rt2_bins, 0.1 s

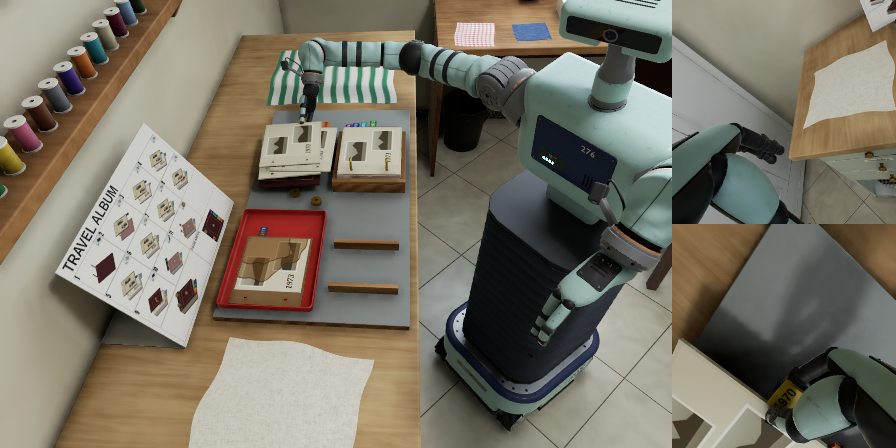R 405 -633 969, 71 69 -17, -12 -12 -99, 0, tips 13 36 103, 20 46 105, 5 46 104. L 497 259 1205, 0 0 -100, -100 0 0, 81, tips 13 10 103, 18 -89 104, 3 -90 105. Base. Camera 903 391 1798, -32 -58 -75, -82 56 -8

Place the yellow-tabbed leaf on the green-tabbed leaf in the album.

0 128 128 132 132 124 128 255 128 128 128 128 128 128 128 128 128 128 128 128 128 128 128 0 128 128 128 128 128 128 128 128 128 128 128 128
